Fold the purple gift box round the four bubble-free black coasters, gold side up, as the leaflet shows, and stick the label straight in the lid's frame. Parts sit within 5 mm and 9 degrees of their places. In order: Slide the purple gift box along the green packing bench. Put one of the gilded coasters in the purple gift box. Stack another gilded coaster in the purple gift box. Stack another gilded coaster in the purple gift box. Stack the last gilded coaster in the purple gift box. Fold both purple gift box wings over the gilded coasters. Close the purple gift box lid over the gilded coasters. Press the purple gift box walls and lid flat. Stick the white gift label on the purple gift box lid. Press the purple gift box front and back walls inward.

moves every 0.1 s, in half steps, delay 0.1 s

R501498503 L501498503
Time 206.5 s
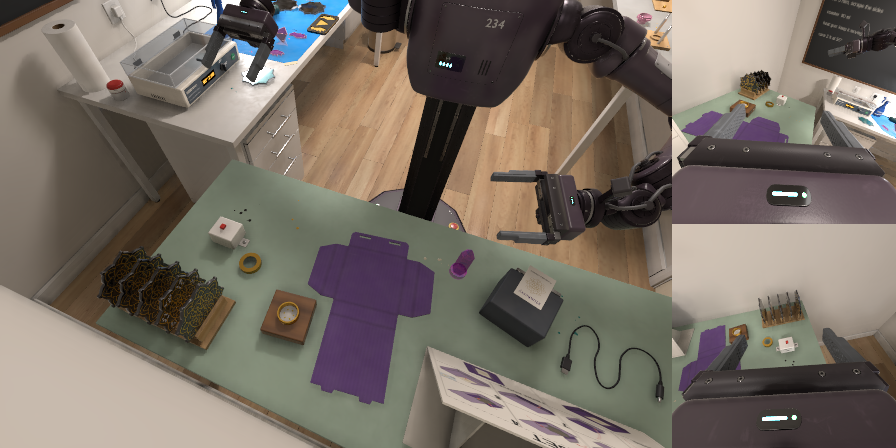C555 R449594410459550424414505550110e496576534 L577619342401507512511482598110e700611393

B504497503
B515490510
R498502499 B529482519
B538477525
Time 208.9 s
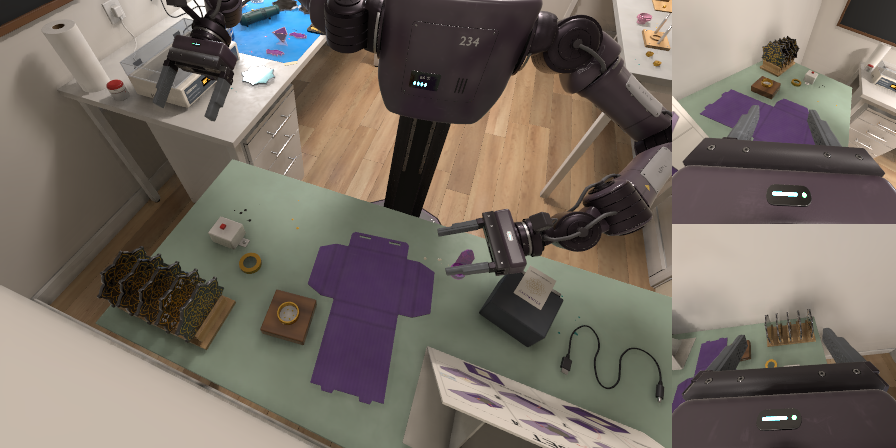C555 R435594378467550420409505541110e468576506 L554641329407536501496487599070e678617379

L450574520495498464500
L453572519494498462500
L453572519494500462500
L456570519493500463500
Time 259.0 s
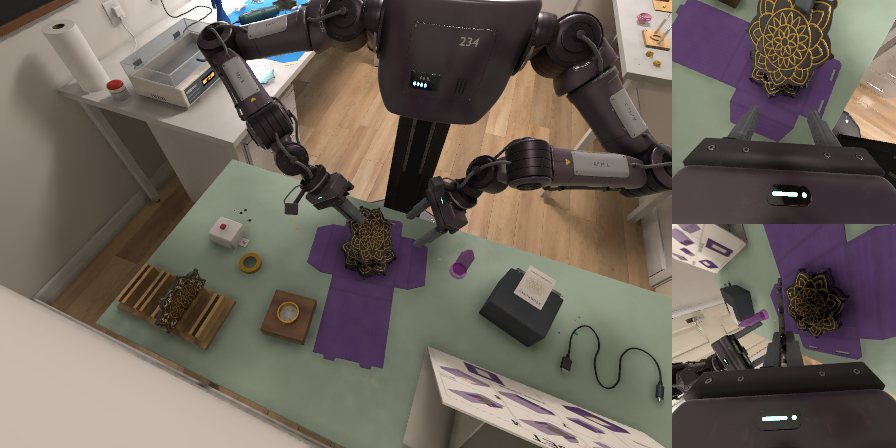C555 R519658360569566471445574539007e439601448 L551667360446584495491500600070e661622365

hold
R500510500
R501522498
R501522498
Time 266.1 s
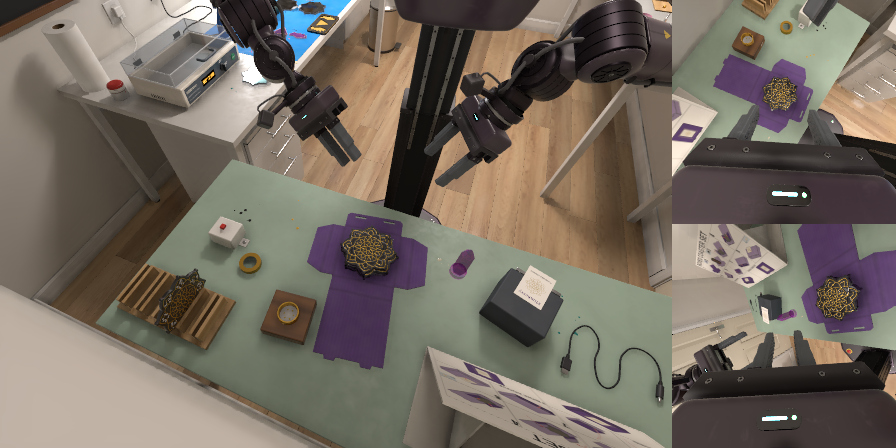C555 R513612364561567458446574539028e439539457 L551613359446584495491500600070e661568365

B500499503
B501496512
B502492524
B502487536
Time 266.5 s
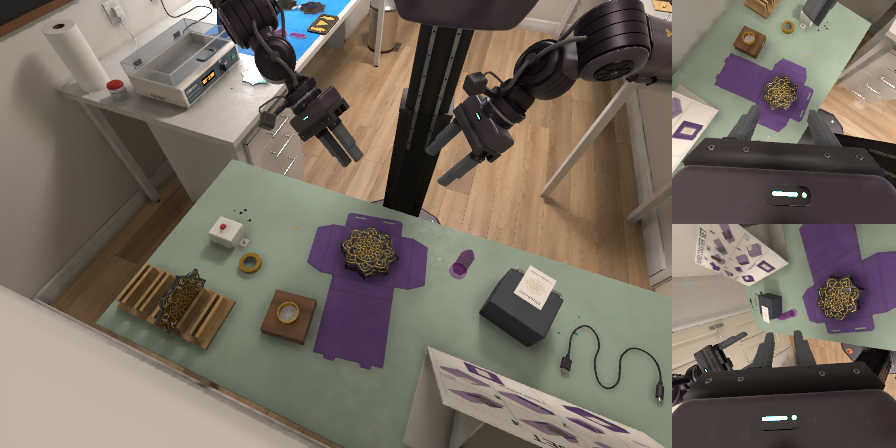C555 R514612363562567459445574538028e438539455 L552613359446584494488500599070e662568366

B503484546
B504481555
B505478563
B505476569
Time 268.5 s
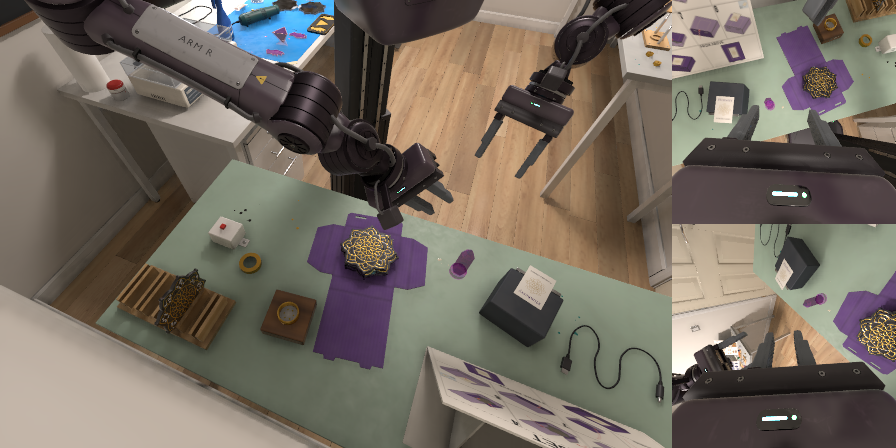C555 R550612337574567509434574492028e432539356 L581613360463584460426500568070e659568438

R496502503500500500472 L499502502500500500496
R483514512498502504500 L492514503499496502500
R468532525499504506500 L483530503498492504500
R450548536497504510500 L477546502496488505500
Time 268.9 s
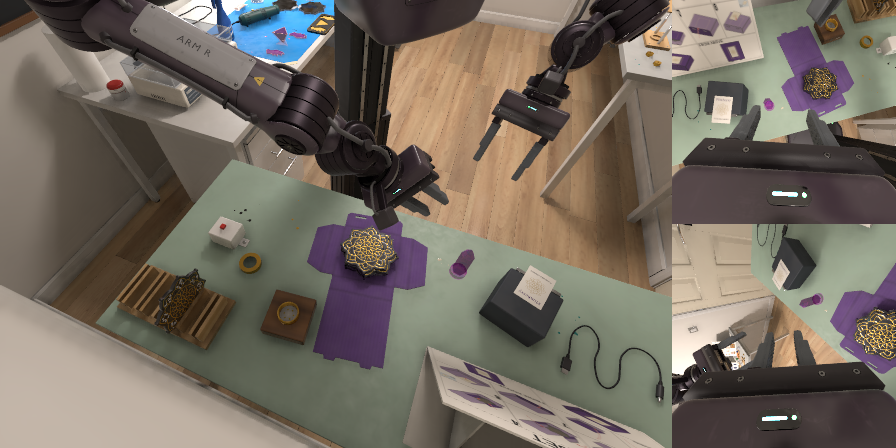C555 R547615338573568508432573492025e432538357 L580615359463583459425499566066e659569438

R438560541497504512500 L471560501495486506500
R434566544497506512500 L469564500496484509500
R433566543497506512500 L471564500496484509500
R434566541496506513500 L472564498495484506500
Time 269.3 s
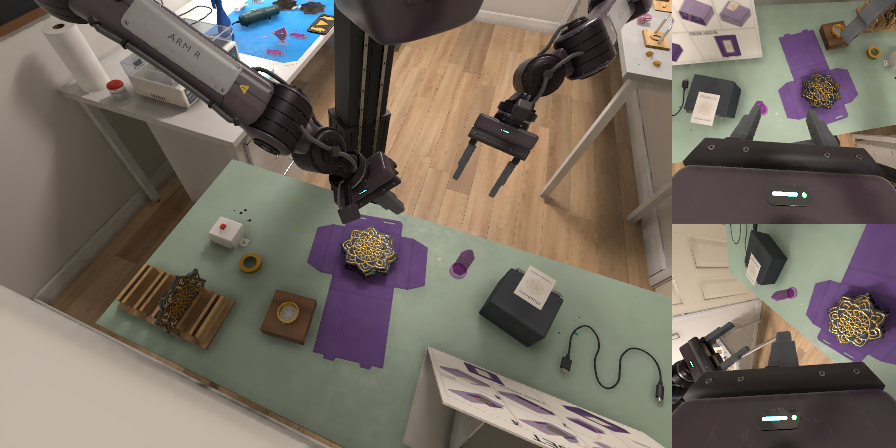C555 R534628347567574504426567494000e429532361 L573629359463580453418497558066e655576443

R434564539496506513500 L474564499495484506500
R438562537497508516500 L478560500498484504500
R441560534496508518500 L479556501502486501500
R442560532493510523500 L480558499510488498500
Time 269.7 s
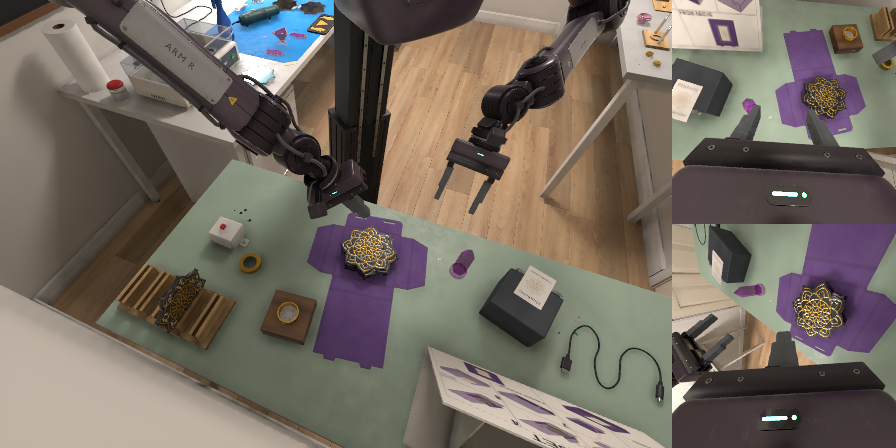C555 R519643355558581498419558496000e428530363 L567643358467578448412495548066e649583448

R440560529492514530500 L482560500516490494500
R440560527493514532500 L482558500520492492500
R443558526493514532500 L484556501521492493500
R444556524492514531500 L486554502521492493500
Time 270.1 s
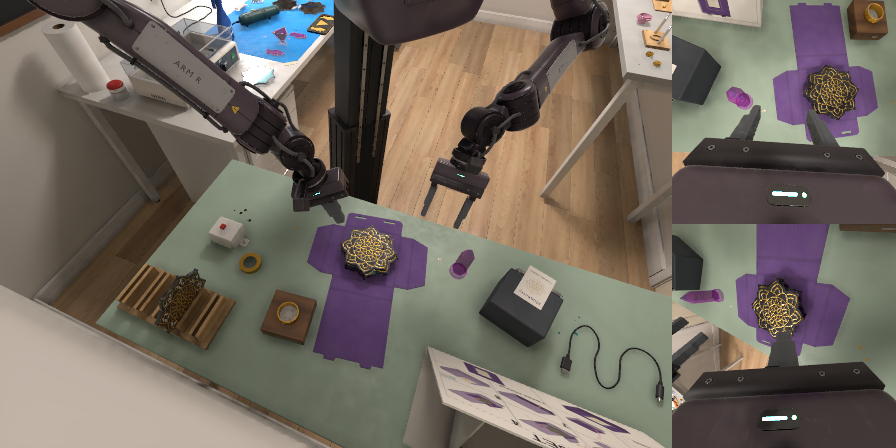C555 R506656360538592489408539502000e428534362 L563656358474586456409493541066e642590443

R443556526492514531500 L486556502520492492500
R445556527493514532500 L487554500520490492500
R446554525493514532500 L488552503520490492500
R452546521493512528500 L488546503517492493500
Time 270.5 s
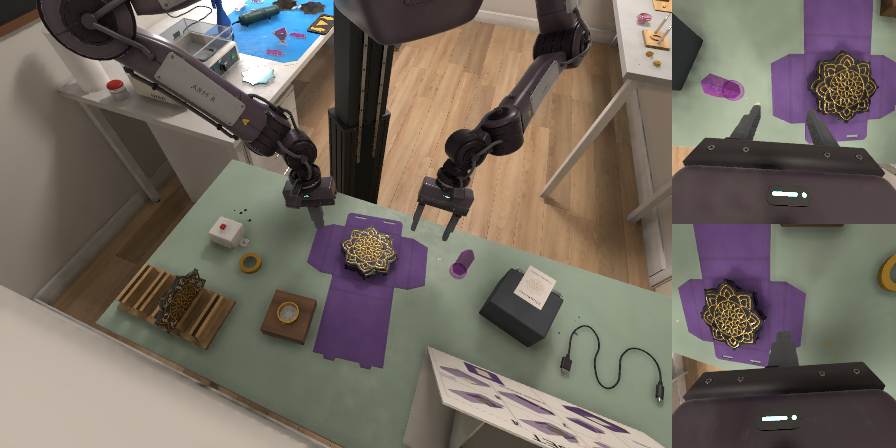C555 R493669365514597481402516510000e430545362 L560668357482593469406492533066e631596435

R460536518494510522500 L490538502514494494500
R471526515495508515500 L493526501511496496500
R481516511497506512500 L496516503507498499500
R492508507
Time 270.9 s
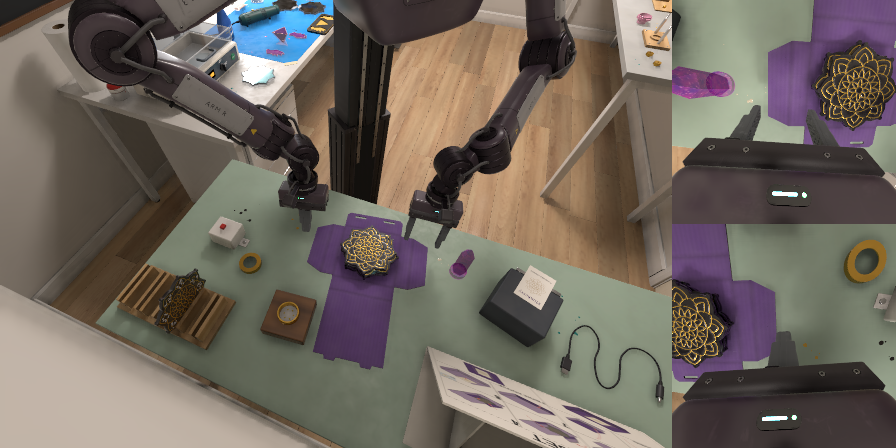C555 R485677368498597476401502517000e432554363 L558676357486597478404493528066e623599430

L501500503
hold
hold
hold
R523498507496510503500 L492500476496508500500
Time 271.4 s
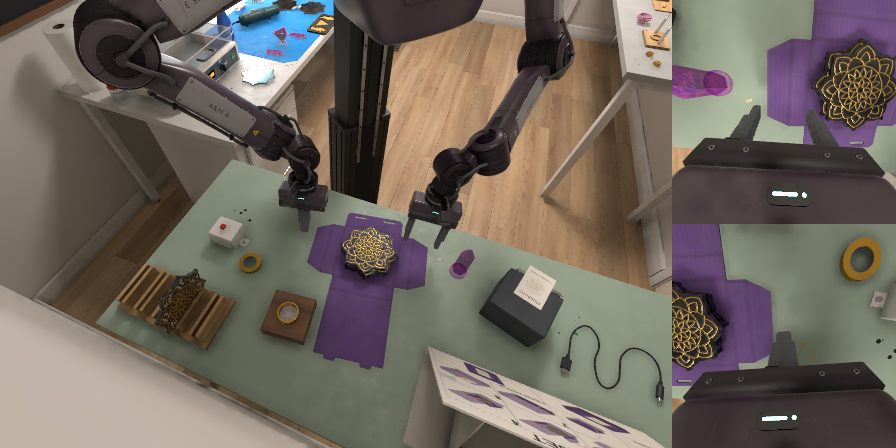C555 R484678369496597476402500518000e432555363 L557677357486597478404493528066e622599430

R549496513494522504500 L480498448493518501500
R566496519491530505500e533566500 L470498428490524502500e471490444
R573496519488534506500 L467498422488526501500e467486440
R574496522488536506500 L466496419488528503500e464480436
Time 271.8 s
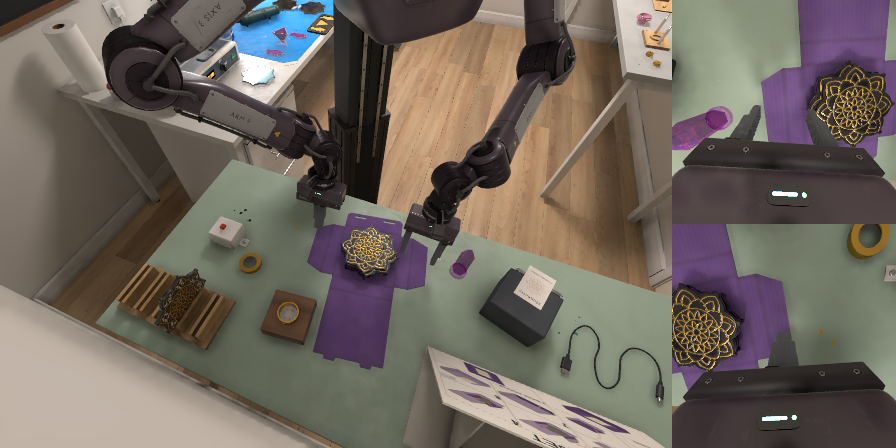C555 R495677371489595472406499535000e436564364 L553677345482595475409494542066e618597421

R570496525490534506500 L468496423488528503500
R558504519490530506500 L472506442488524501500
R541516511491526505500 L479514461488522501500
R522530506492524503500 L486528482490520502500
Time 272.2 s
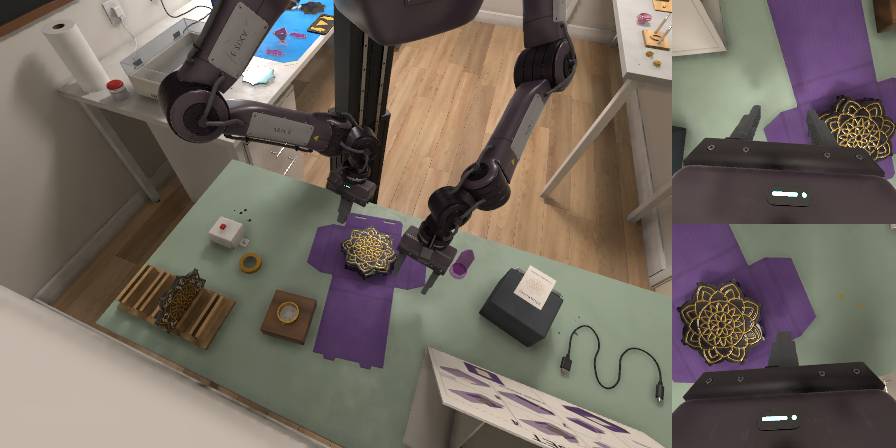C555 R509678375478593469418499557000e448581365 L546678329476593471419498559066e611593408

R508538502494522504500 L492536498492516503500
R504530497496514503500 L492528507495512502500
R504518497497508501500 L495516511496506500500
R506506492 L494506513
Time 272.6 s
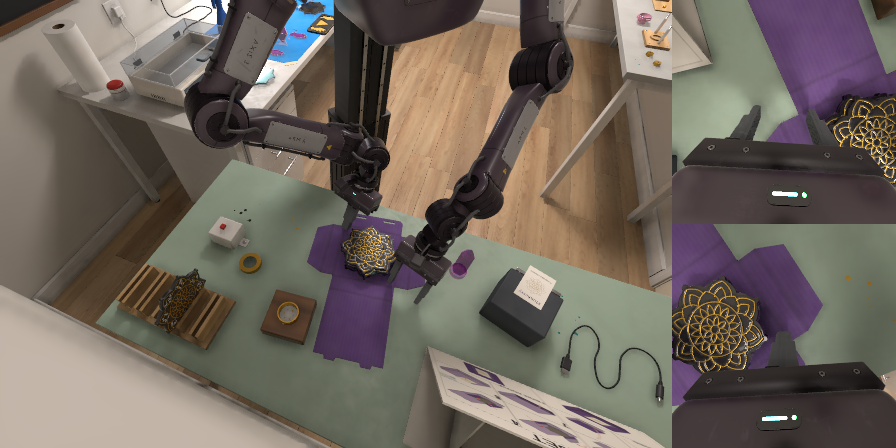C555 R511685374471591469426500568000e454589370 L544685328472591469427500568066e607591405

R507500490 L494502513
R509498491 L494498513
R508498493 L496498513
L497498510
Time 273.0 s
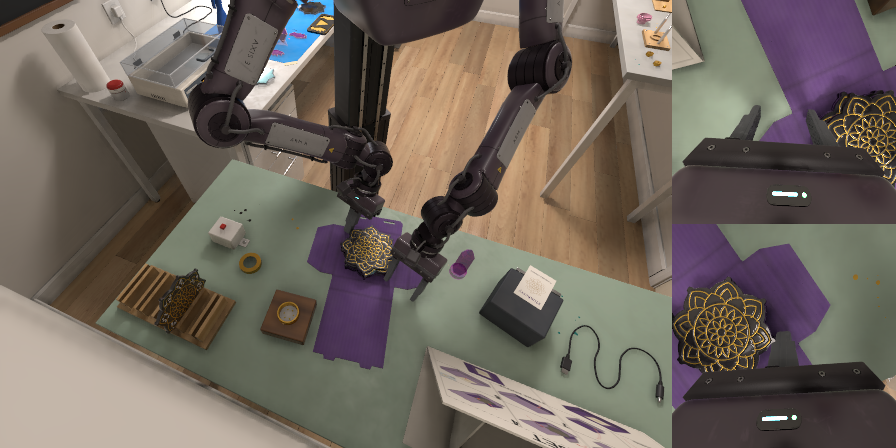C555 R513685372471591469427500568000e454590371 L542685330472591469427501568066e607592407

R501498503 L500498504
R495494511 L507494495
R489488519500496500500 L513486486502498501500
R490470517504486497500 L514468489504490500500
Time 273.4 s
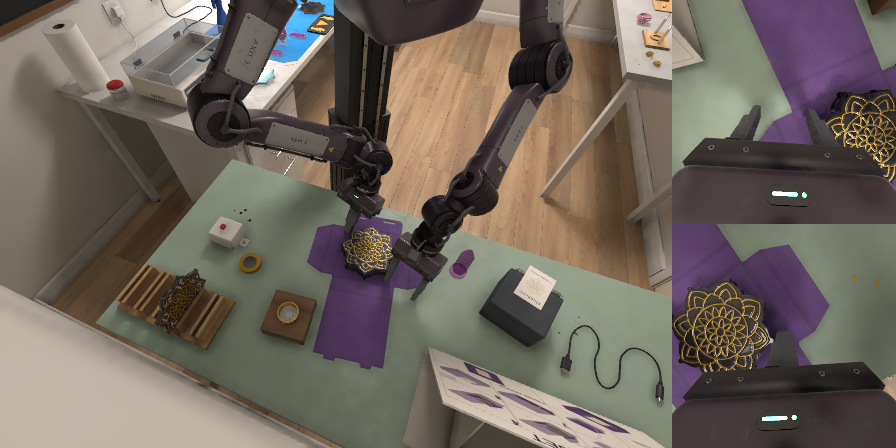C555 R512685373471591469427500568000e454589371 L543685330472591469427500568066e608592407

R488456512506476496500 L514456498507480499500
R474462503509470495500 L522464524510476498500
R457480497509470495500 L528480549512476499500
R445492494509470495500 L532490567510474498500e528522551
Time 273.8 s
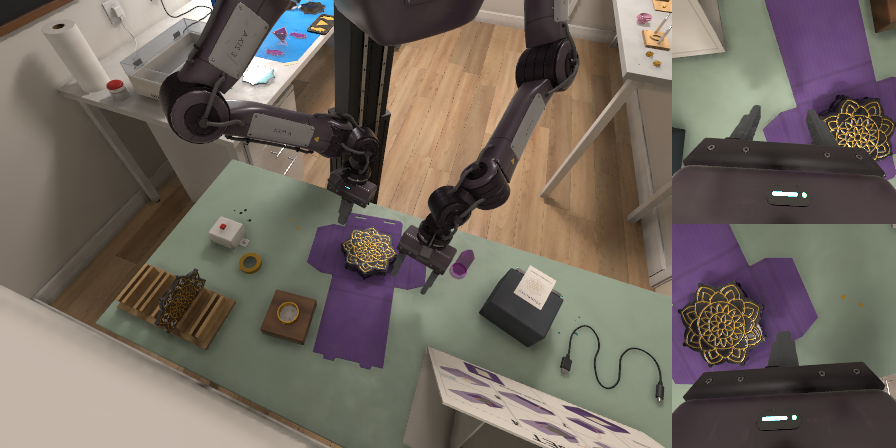C555 R507677374480593470415499553000e448581365 L547677332477593471417497556066e611592408

R440498491509468495500 L533496574511474496500e528524558
R438500490509470495500 L533500574510476498500e525520554
R443502490509472495500 L531502568510478498500
R451502492508476497500 L528502558510480498500
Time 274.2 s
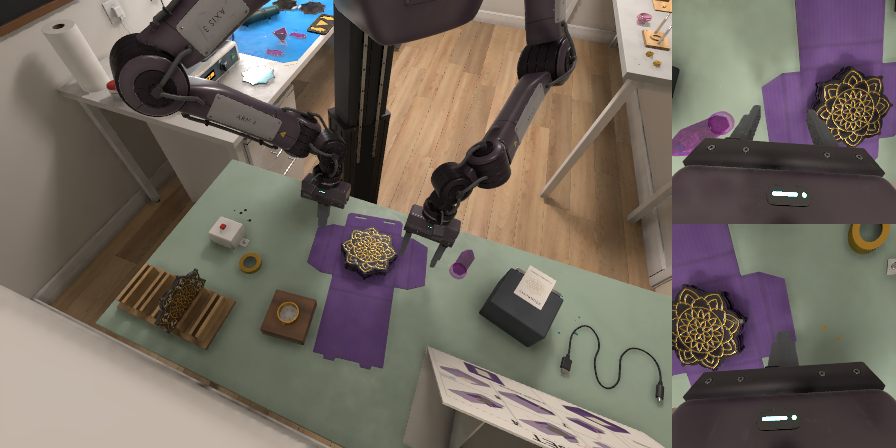C555 R494677371490596473405499532000e438567363 L554676347483595475408494539066e618597421

R461500494505480498500 L521500548507484499500
R470500497504486497500 L514500536504490500500
R480500499503490499500 L511500523503492499500
L505500513503496499500
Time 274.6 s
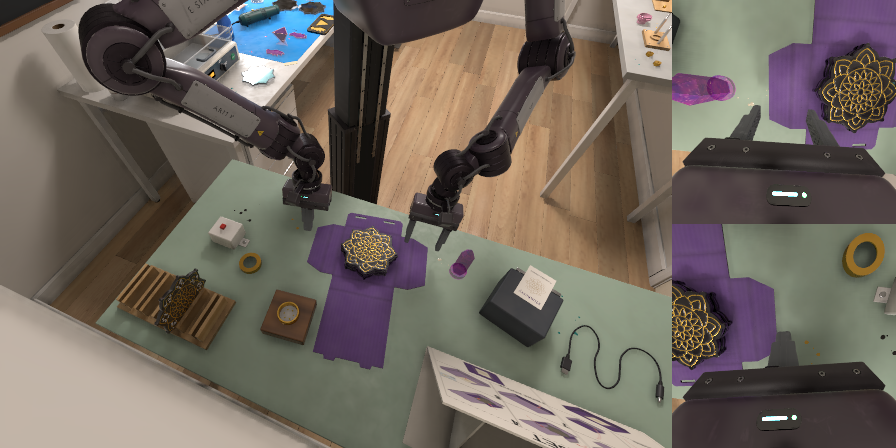C555 R486677369495597476402500519000e433557362 L558677356487597478404493529066e622599429

hold
R500498500
hold
hold
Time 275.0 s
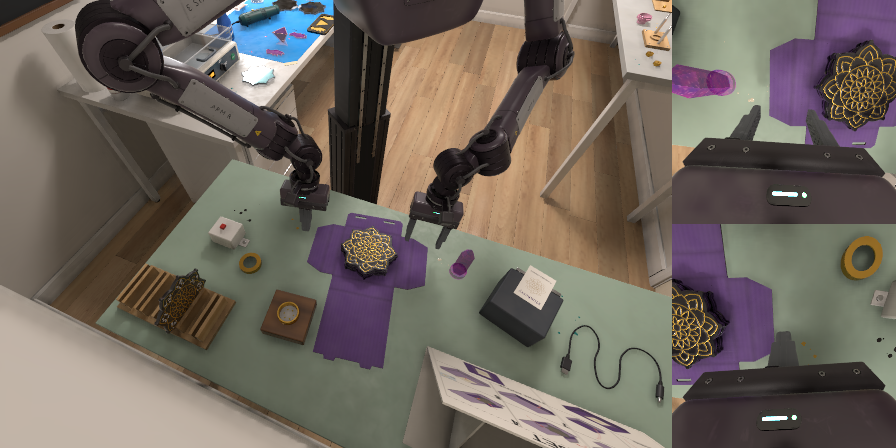C555 R485677369495597476402500517000e433556362 L558677357487597478404493527066e622599430

hold
hold
hold
R503500504
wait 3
R504518502512500497500 L499516502511500496500
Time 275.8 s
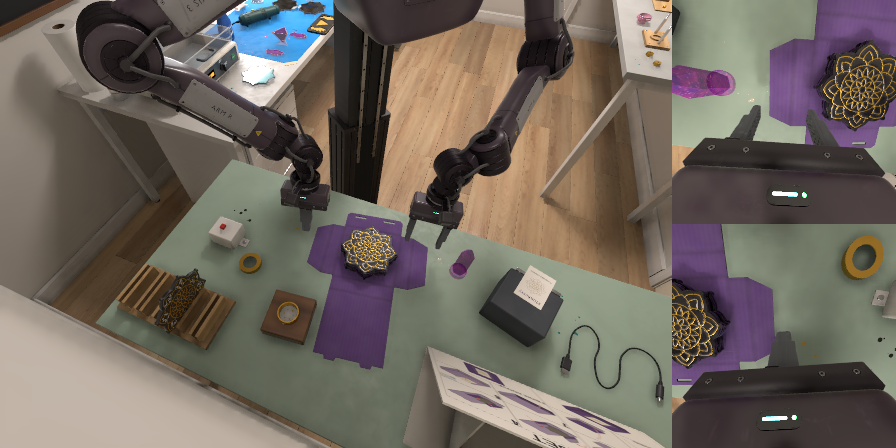C555 R485678369495597476402500517000e433556362 L558677357487597478404494528066e622599430

R504536502525500494500 L499536502523502493500
R503540499529500494500 L496542500528502493500
R503538499529500494500 L495538502528502493500
R504530502524500496500 L496528505523502493500
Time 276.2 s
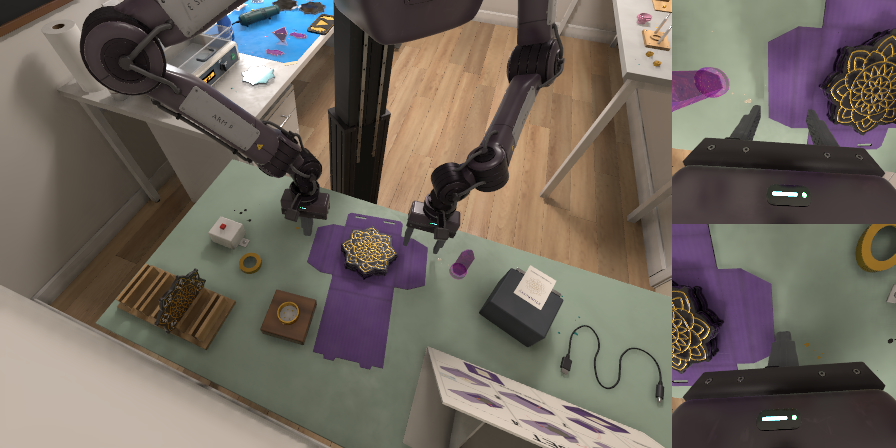C555 R486684369498600490401500517000e434557361 L558683357491599492404493528066e613600423

R503518504517500497500 L497518505513502495500
R507508503 L494508508505500498500
R513504500 L489504508
R518504500 L487504509502500501500
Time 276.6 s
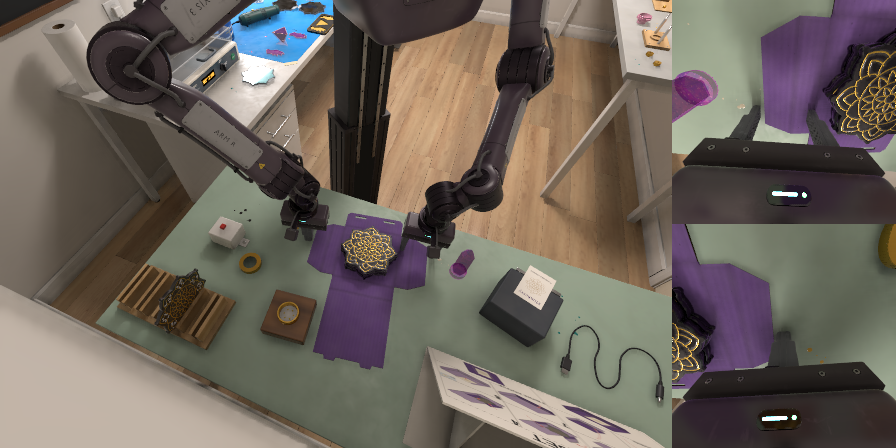C555 R486688369500600503402500517000e436560360 L557687357494600504404494528067e605598416

R521506497 L484504510
R521504499 L487502509
R521500499497500496500 L489498508500502504500
R516498499 L493496505497502505500
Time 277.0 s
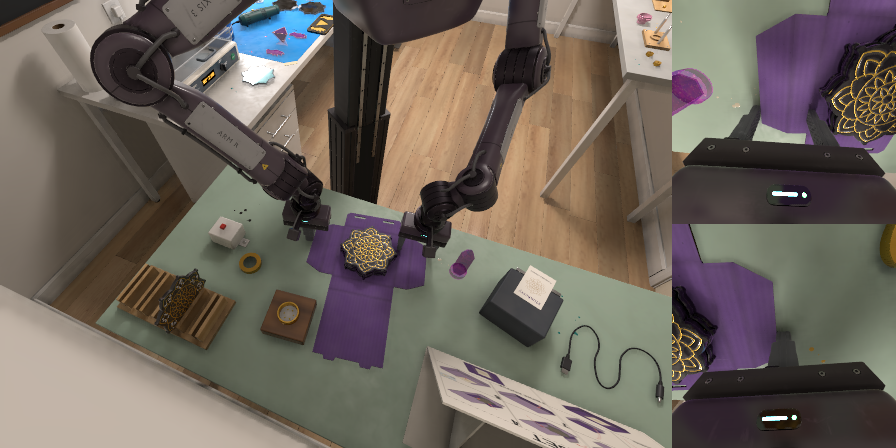C555 R487688369499600503402499517000e437561360 L555688358496600504404495527067e604598416

R516496499495500496500 L493494505497500505500
R516496499490500497500 L493494505493500505500
R513496500485500499500 L491494505486500506500
R513496502483500498500 L491496505483500507500
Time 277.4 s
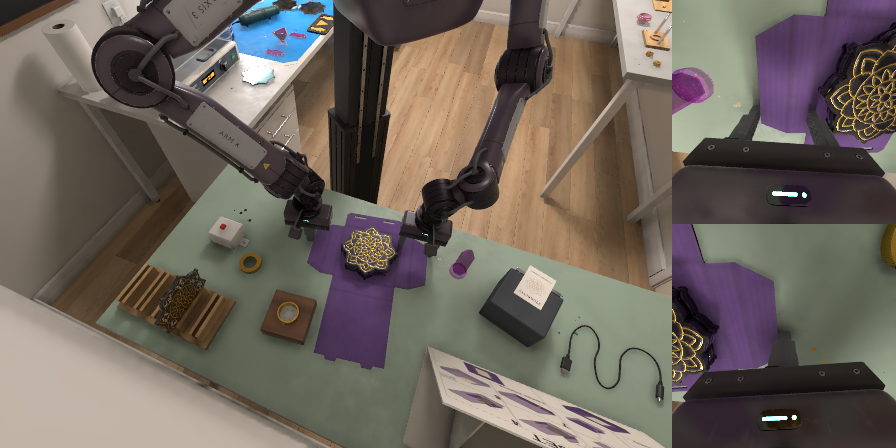C555 R487688369498600500402498518000e437561360 L556687358495600501404494527067e606599418

R513494502483500498500 L491496505484500510500
R513494500482500500500 L491496505484500510500
R513496500480500499500 L489494504482500509500
R513496500480500499500 L488494506483500507500
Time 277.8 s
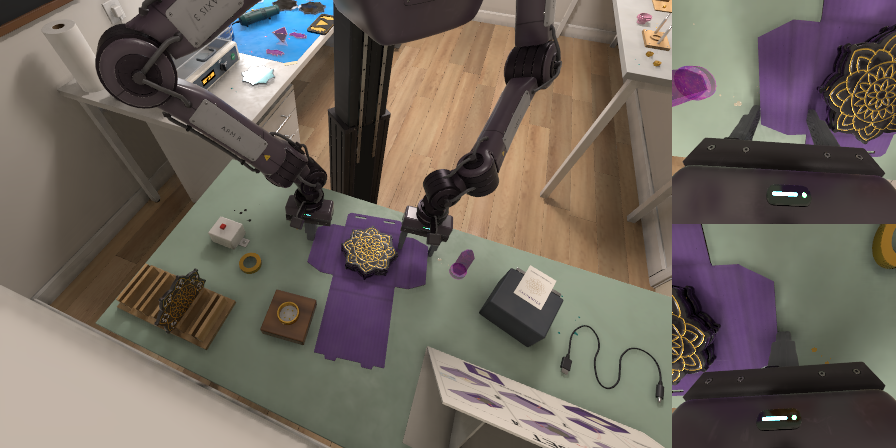C555 R488688369496599488402498518000e436562361 L556687358491599489404494527067e614600423

R511494501482498500500 L488494506483502507500
R513492502483498498500 L488494506482502509500
R513492502482500500500 L488492506482500509500
R513492502482500500500 L488492507482500509500e521498521
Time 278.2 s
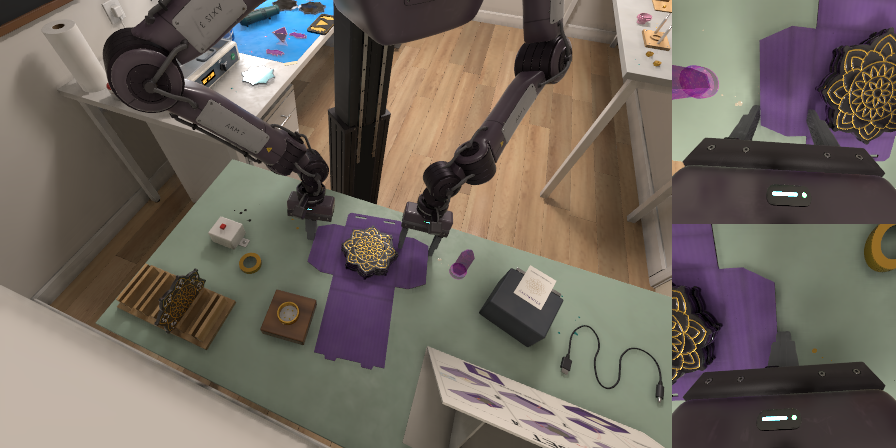C555 R488687369495597475402499518000e437565363 L556687358488596477404495527068e621599427

R511492501482500500500 L488490507482502509500
R511488501487504498500 L487486509477502511500
R511484501495506497500 L485484508472500513500
R511484501496508498500 L485482508469500514500
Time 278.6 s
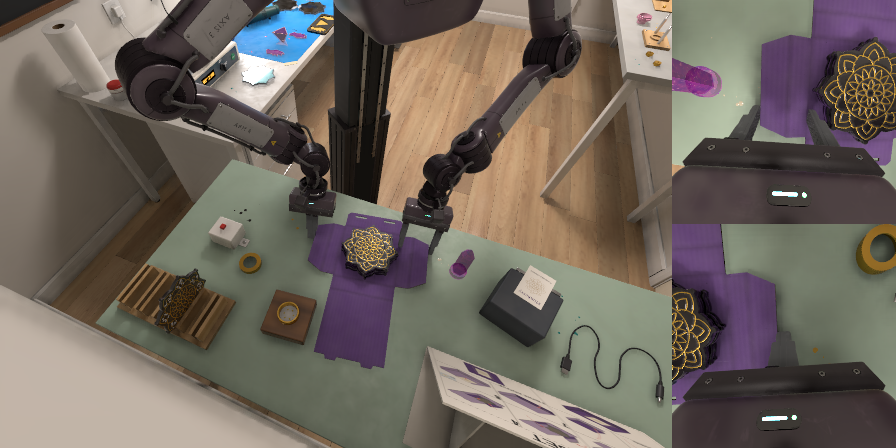C555 R488686369492593465402499519000e439569364 L556685358484591462404495527067e627597431

R511484501496508498500 L487480509470500512500
R515478501 L484474510478500509500
R519472498 L481470513486500506500
R522468495497500496500 L475466510488500506500
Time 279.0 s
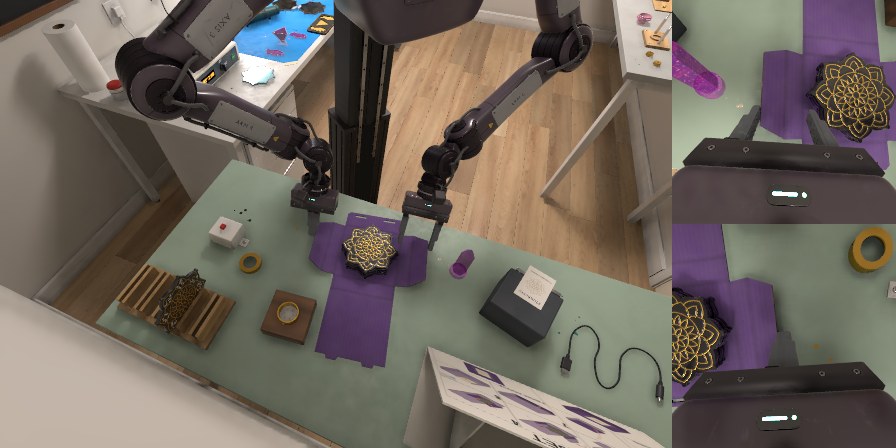C555 R489682369490593464403499524000e439569364 L554681358480581445404494526067e631595434

R527468495 L472468511490500506500
R529470494500500496500 L472470513490500506500
R532474493 L469472514488500506500
R534478494502500496500 L469476514488498506500
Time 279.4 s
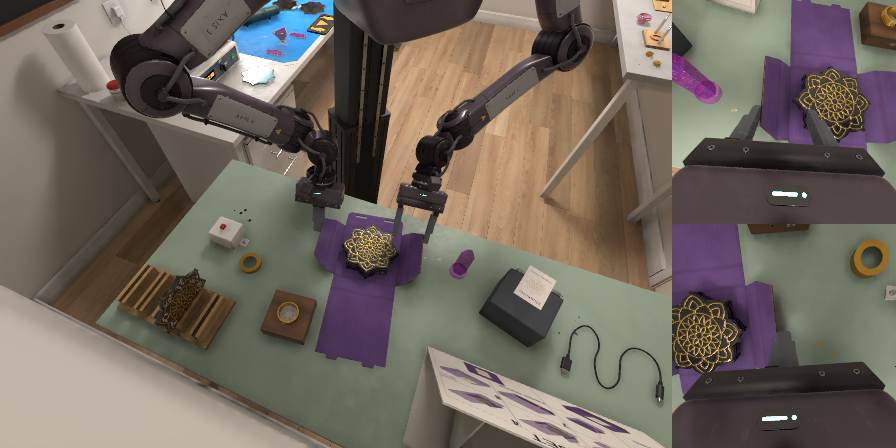C555 R493676368492593464403501524000e438567363 L550675359479575438404494526066e632595435

R537480493504502495500 L467478513491498505500
R535484492507502495500 L464482514491498505500
R535488492509500495500 L464484514489498504500
R537494493509498495500 L465488512488498506500
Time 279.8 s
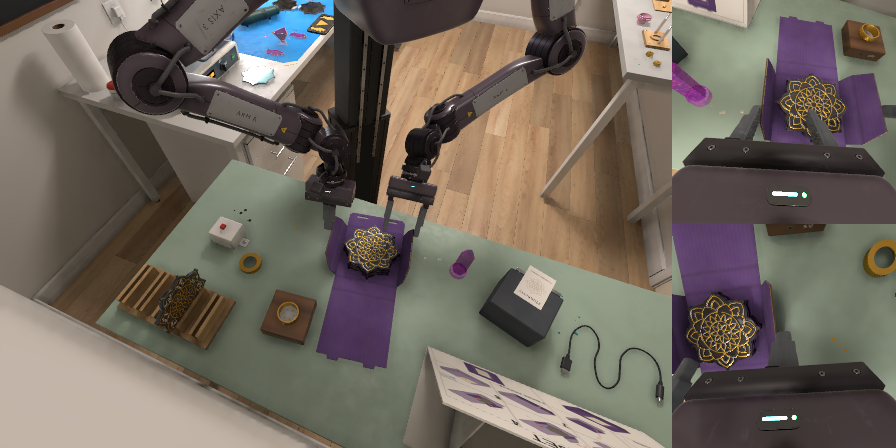C555 R501672366494594467403502525000e437565363 L543671361478570432403493525066e628597435

R535498492509496495500 L466494510488498506500
R532502493508488497500 L470500512490498506500
R528504493508482497500 L475502510492498507500
R526508492508474497500 L480506510491498509500
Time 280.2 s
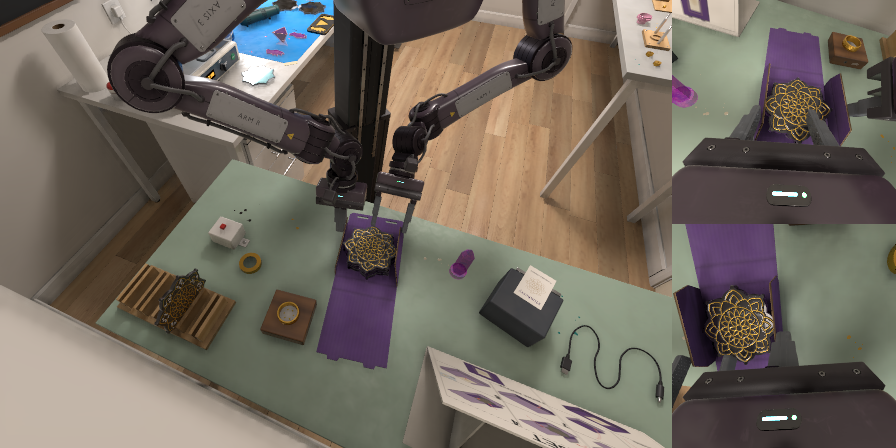C555 R508672364498597474402503520000e437566364 L536670363477564426403492524066e622600435

R524512492508466497500 L480508510491498509500
R521514493508464497500 L482510509491498509500
R519516493508464497500 L485512508492500507517
R516518494508464497500 L487514509491500505500
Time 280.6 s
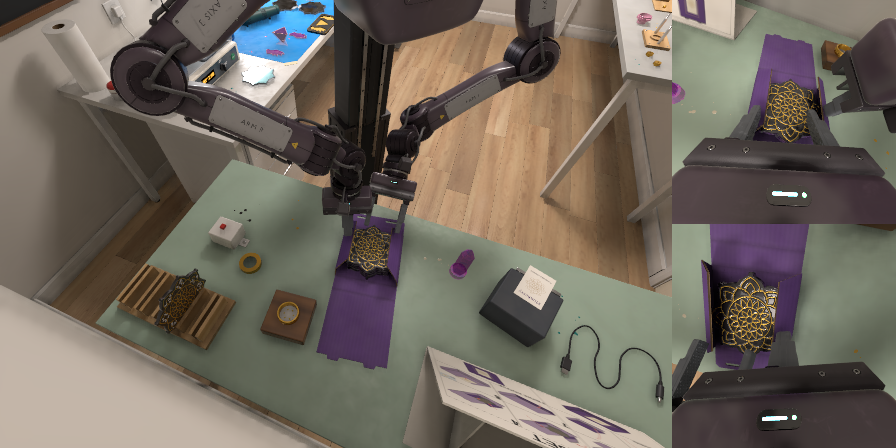C555 R512674363505598481400504497000e439567362 L532671364475556421403488522067e617602436

R513516495507464499500 L489516508490498502500
R510514498506472501500 L492518507493498497500
R509512500504484500500 L492520507493500492500
R506508501501492498500 L489518508494500488500
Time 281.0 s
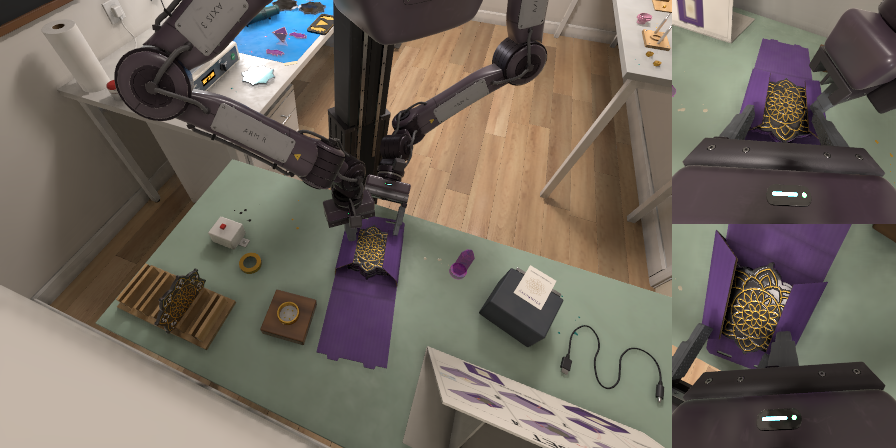C555 R514678362509599490404506473000e441568361 L530674364475550417403489522084e611604437

L489514508497500488500
L493514505500500491500
R503498499 L498516504501500494500
R501482494499498502500
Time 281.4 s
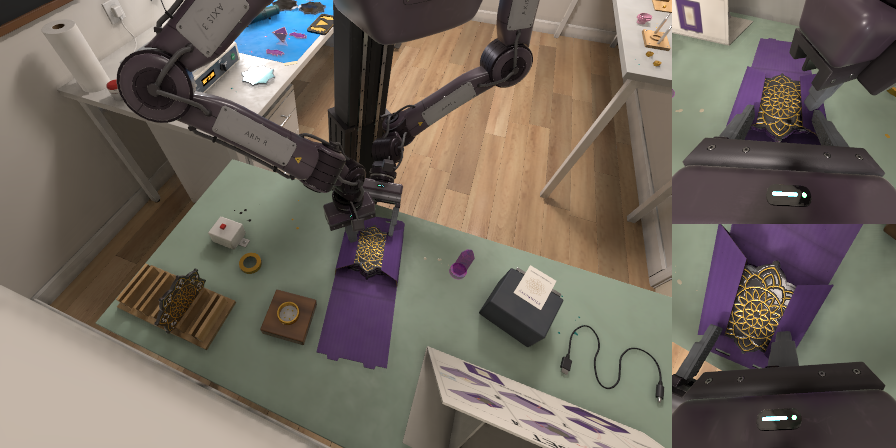C555 R515679362510599491405507469000e441569360 L527677365479549415403498523084e605605437

R500466482497494501500
R496470454498482499500
R494482426498470499500
R492488410496466500500
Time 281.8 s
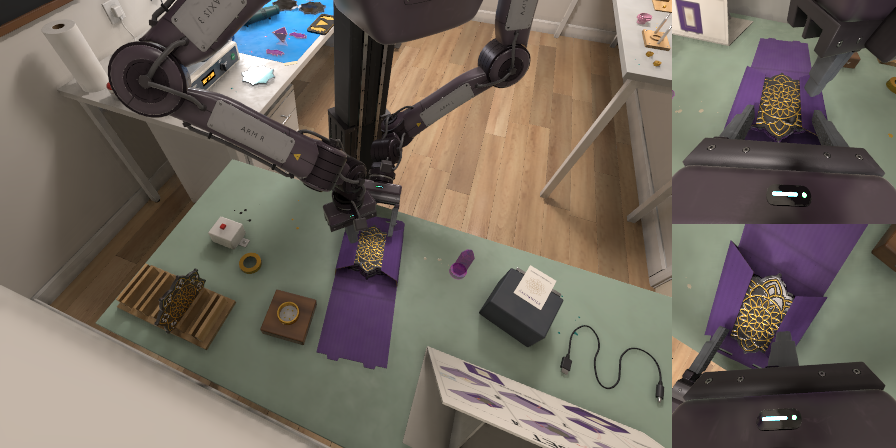C555 R515674356510599491407506463000e440565359 L527678365480549415403499523084e604605437

R492490410496464500500
R492492412496464498500
R491494413496466498500
R492498416496466500500
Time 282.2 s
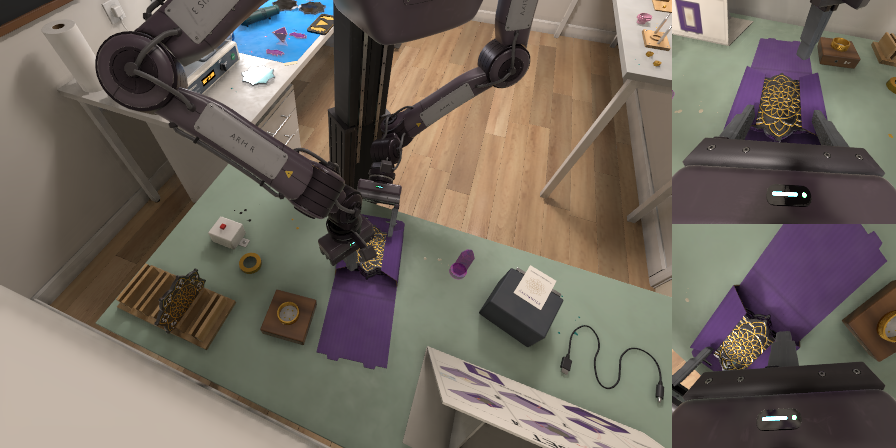C555 R513672336514599491421505439000e441562355 L527678365480549415403499523084e604605437

R493502417496466500500
R494506420496466498500
R494512420496466498500
R493516421496466500500
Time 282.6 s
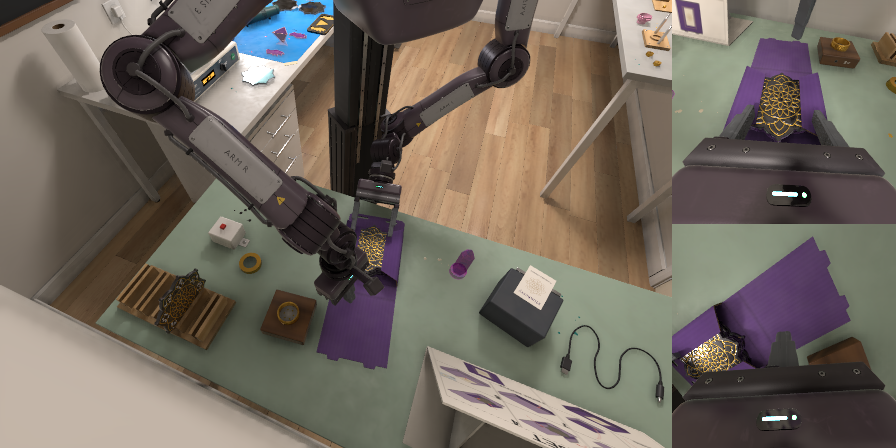C555 R512673317517598492439504420000e444562351 L527678365480549415403499523084e604605437

R494518424496464500500
R494520426496466498500
R494518429496468498500
R496516440496472500500
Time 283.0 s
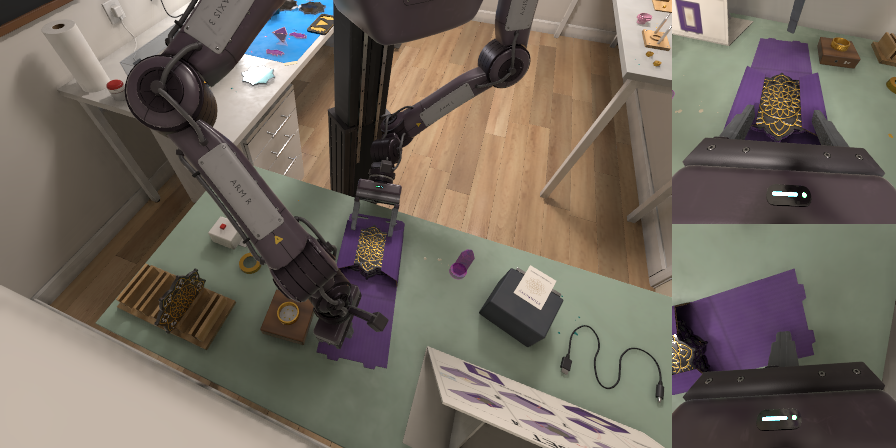C555 R510677299519598495463502407000e453566346 L527678365480549415403499523084e604605437

R497512452497476501500
R497508465497484501500
R498504477498490499500
R497502492
